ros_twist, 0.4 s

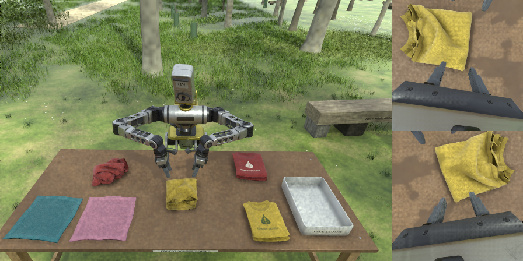R 484 -86 841, 10 30 -95, 100 -3 9, 55. L 477 59 841, 9 -30 -95, -100 0 -10, 55. Base. Camera 1523 35 1803, -84 2 -54, 1 100 2

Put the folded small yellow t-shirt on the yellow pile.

right_twist: {linear: {x: 0.003, y: -0.010, z: -0.119}, angular: {x: -0.01, y: 0.09, z: -0.10}}
right_gripper: {position: 0.055}
left_twist: {linear: {x: -0.015, y: 0.005, z: -0.119}, angular: {x: 0.04, y: 0.04, z: -0.12}}
left_gripper: {position: 0.055}
cmd_vel: {linear: {x: 0.000, y: 0.000}, angular: {z: 0.000}}
